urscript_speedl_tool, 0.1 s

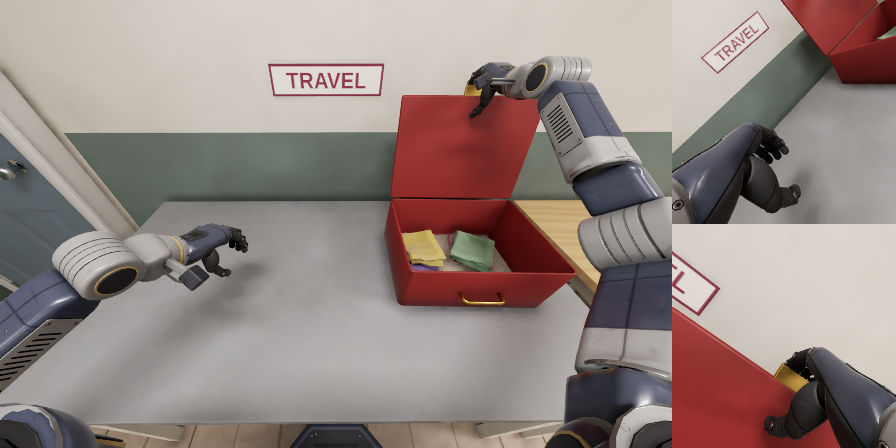R 377 162 688, 1 77 64, 2 -64 77, 64, tips 15 7 125, 21 86 125, 4 86 126, -12 87 122, -28 89 109. L -234 406 327, 8 97 24, -33 25 -91, 46, tips 15 -16 124, 21 -78 126, 4 -78 125, -13 -78 122, -28 -80 109. Base. Head 0 42. Camera 1407, 0 67 74, 100 0 0

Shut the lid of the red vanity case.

speedl(in_tool([0.000, 0.000, 0.000, 0.00, 0.00, 0.00]), a=5) # right
rq_move(85) # right
set_thumb([0.000, 0.000, 0.000]) # right
set_index([0.000, 0.000, 0.000]) # right
set_middle([0.000, 0.000, 0.000]) # right
set_ring([0.000, 0.000, 0.000]) # right
set_little([0.000, 0.000, 0.000]) # right
speedl(in_tool([0.000, 0.000, 0.000, 0.00, 0.00, 0.00]), a=5) # left
rq_move(130) # left
set_thumb([0.000, 0.000, 0.000]) # left
set_index([0.000, 0.000, 0.000]) # left
set_middle([0.000, 0.000, 0.000]) # left
set_ring([0.000, 0.000, 0.000]) # left
set_little([0.000, 0.000, 0.000]) # left
set_base([0.000, 0.000, 0.00])
set_head([0.00, 0.00])
